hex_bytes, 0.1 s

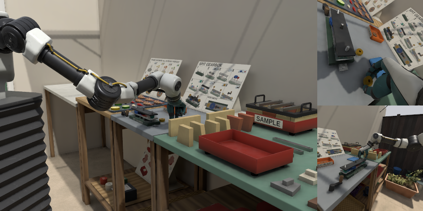R 62 363 1373, 0 100 1, 26 -1 97, 22, tips 16 26 124, 23 63 125, 6 63 126, -10 40 62, -21 40 55. Base. Camera 386, 0 20 98, 100 1 0

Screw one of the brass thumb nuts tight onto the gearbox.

86281471A800800800EC28008008008008008008008008008018007EA800800800800800800
